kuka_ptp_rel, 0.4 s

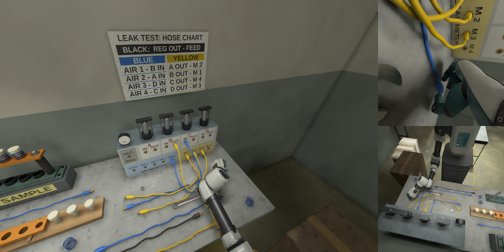R joints 5 9 93 -35 -57 -6, 473 -413 847, 2 -74 -67, 100 3 0, 18, tips 17 24 106, 17 70 108, 6 44 74, -10 41 66, -22 40 59. Torso joints 378. Base. Head -22 33. Camera 83 -37 1498, 76 -31 -56, -38 -93 1

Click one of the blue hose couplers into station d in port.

PTP_REL {A1 -0.23, A2 -0.02, A3 -0.60, A4 -0.76, A5 0.89, A6 0.93}
GRIP(18.0)
